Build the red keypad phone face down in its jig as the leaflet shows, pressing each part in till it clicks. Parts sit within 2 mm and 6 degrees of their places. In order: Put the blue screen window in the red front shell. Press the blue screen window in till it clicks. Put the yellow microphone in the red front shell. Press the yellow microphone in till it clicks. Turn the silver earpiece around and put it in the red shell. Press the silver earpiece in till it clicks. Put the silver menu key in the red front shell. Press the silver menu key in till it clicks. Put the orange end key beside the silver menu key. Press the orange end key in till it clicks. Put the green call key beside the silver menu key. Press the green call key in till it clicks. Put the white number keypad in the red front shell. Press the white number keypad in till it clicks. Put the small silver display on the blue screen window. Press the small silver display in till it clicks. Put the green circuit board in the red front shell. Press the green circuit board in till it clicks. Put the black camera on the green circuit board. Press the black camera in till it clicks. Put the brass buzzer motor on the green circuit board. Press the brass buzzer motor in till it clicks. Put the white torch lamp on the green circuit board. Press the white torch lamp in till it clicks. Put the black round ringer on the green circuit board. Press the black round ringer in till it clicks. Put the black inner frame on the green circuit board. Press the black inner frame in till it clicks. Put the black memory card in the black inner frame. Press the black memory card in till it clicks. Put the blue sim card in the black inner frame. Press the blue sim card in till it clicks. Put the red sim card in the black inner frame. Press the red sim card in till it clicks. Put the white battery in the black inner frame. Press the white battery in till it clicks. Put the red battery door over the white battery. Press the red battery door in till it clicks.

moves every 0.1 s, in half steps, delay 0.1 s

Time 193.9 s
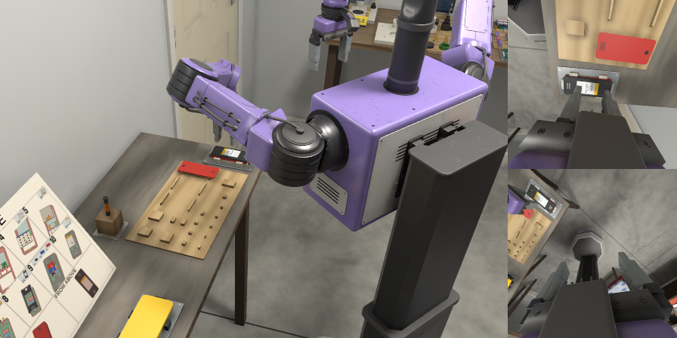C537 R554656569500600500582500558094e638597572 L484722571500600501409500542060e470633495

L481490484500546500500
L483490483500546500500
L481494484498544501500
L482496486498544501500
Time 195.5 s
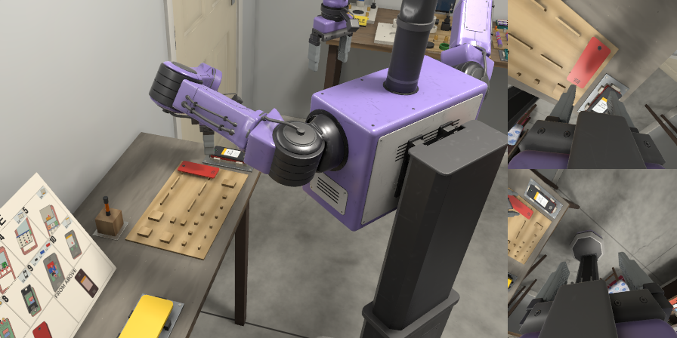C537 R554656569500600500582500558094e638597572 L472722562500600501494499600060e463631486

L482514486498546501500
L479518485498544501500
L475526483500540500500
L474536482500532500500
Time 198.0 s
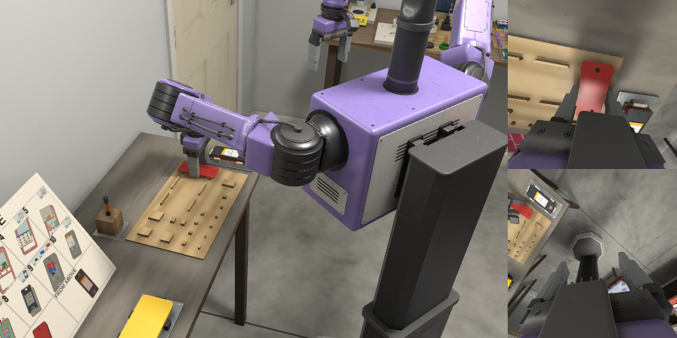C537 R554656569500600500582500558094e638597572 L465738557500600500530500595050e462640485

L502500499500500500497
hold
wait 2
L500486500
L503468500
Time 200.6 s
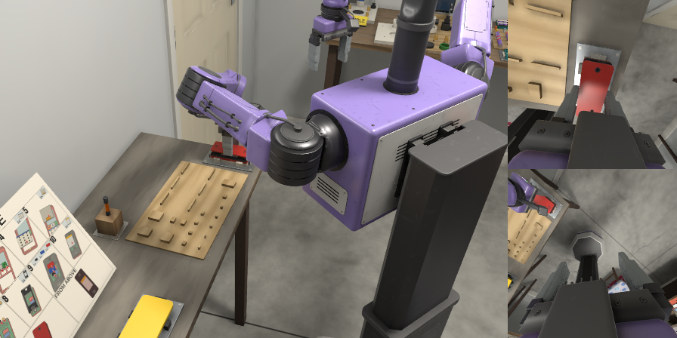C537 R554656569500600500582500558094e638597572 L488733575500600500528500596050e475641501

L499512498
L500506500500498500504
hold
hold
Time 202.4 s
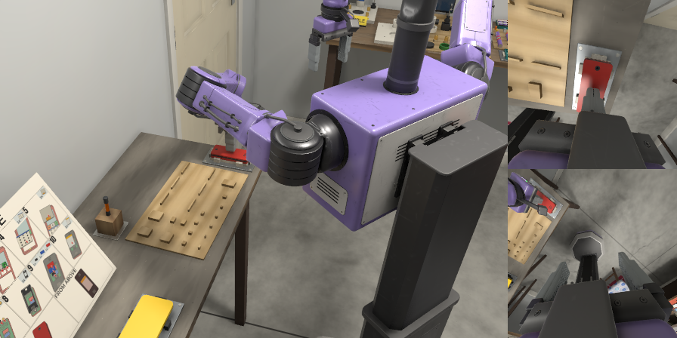C537 R554656569500600500582500558094e638597572 L488732575500600500527500596000e475641501

L500516500
L499520498
L500524500
L499526498
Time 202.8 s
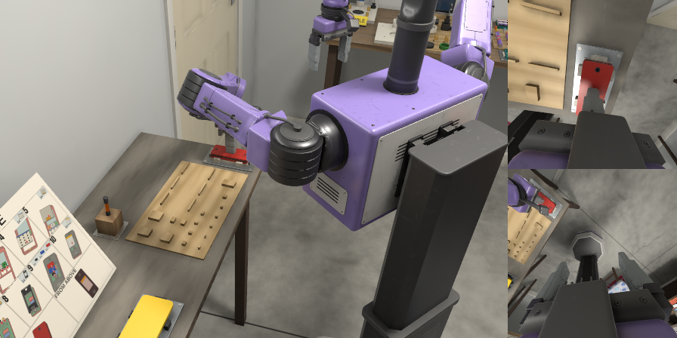C537 R554656569500600500582500558094e638597572 L488734575500600500527500596000e476642501

L499532498
hold
hold
hold
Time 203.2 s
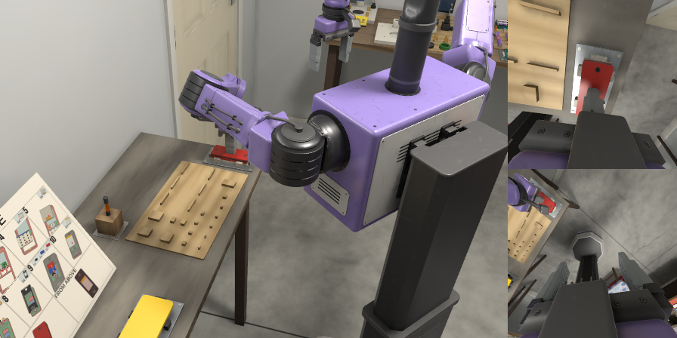C537 R554656568500600500582500558094e638597572 L488735575500600501527499596000e476643501

L499512498
L499496498
L499482498
L500468497e495470494
L504444495
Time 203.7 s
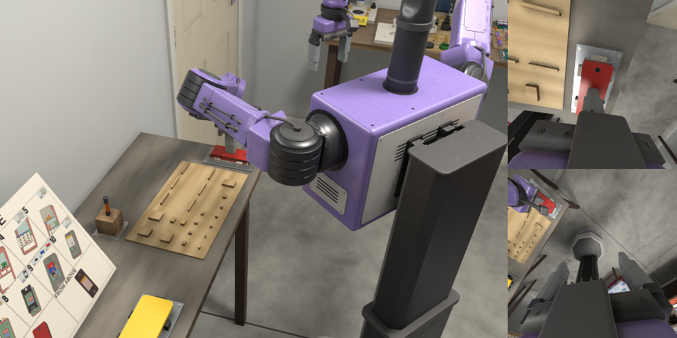C537 R553656569500600500582500558094e638597572 L488733576500600500527500596000e475641501

L509426486500500500540
L512412479500500500540
L516410471500500500540
L528426464499500498526
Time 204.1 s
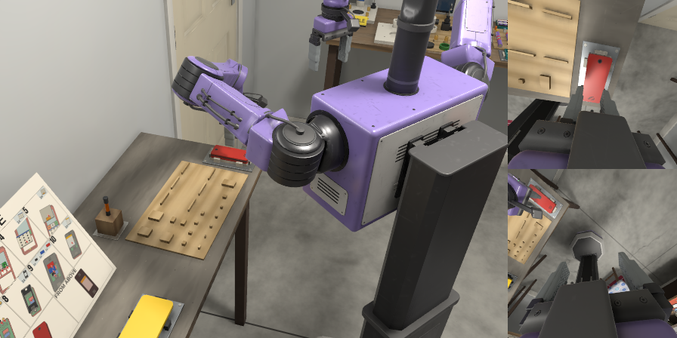C537 R554656569500600500582500558094e638597572 L490719572500600500527500596043e472631497

L538448460
L538484464
L528512474
L515522487
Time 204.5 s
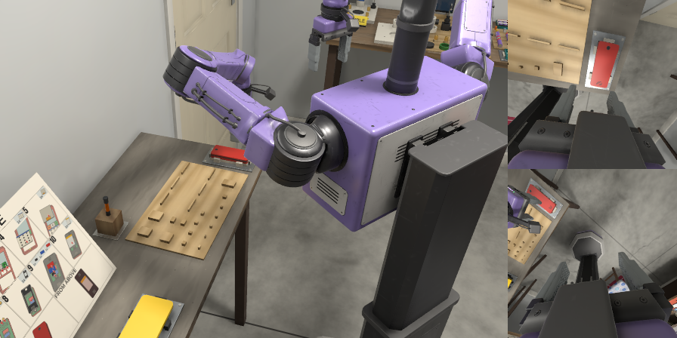C537 R554656568500600500582500558094e638597572 L496714566500600500527500596060e470626494

L506516495500500500500
hold
hold
hold
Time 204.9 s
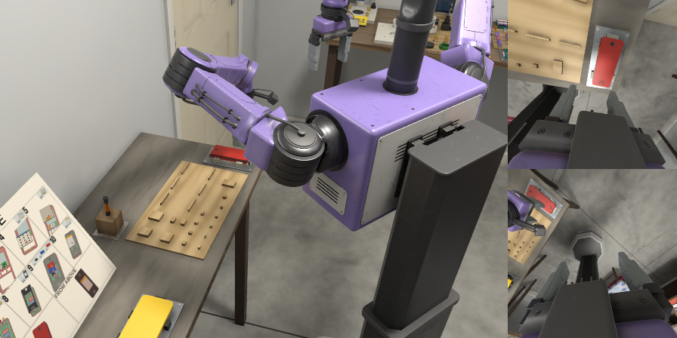C537 R554656569500600500582500558094e638597572 L496716566500600500527500596060e470627494

hold
hold
hold
hold
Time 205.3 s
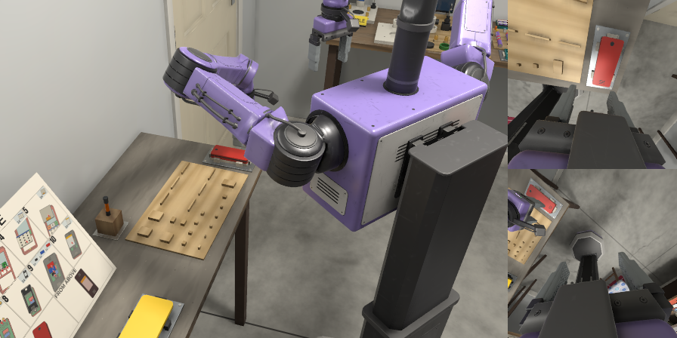C537 R554656569500600500582500558094e638597572 L497716566500600500527500596060e470627494

hold
hold
hold
hold
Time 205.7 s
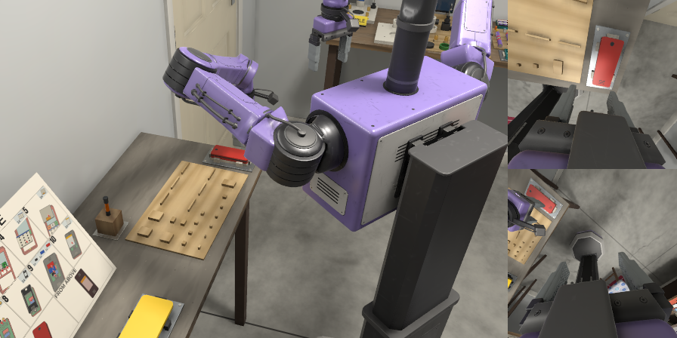C537 R554656569500600500582500558094e638597572 L497716566500600500527500596060e470627494

done
